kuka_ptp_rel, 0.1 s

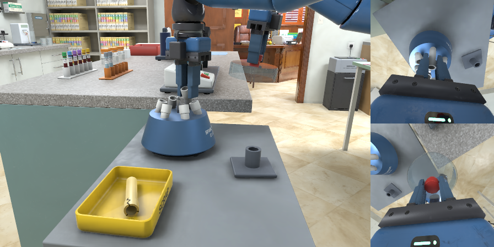R joints -5 7 114 0 -114 -167, 478 -180 191, 12 0 -99, -13 -99 -2, 35. L joints -22 35 60 0 -94 95, 598 10 127, 0 1 -100, -96 29 0, 21. Torso joints 816. Base. Camera 344 634 271, 37 -88 -31, -92 -38 0

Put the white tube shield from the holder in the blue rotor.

R: PTP_REL {A1 0.07, A2 0.14, A3 -0.29, A4 0.03, A5 0.09, A6 -0.05}
R: GRIP(0.0)
L: PTP_REL {A1 -0.29, A2 0.66, A3 -2.57, A4 0.00, A5 1.85, A6 0.30}
L: GRIP(0.0)
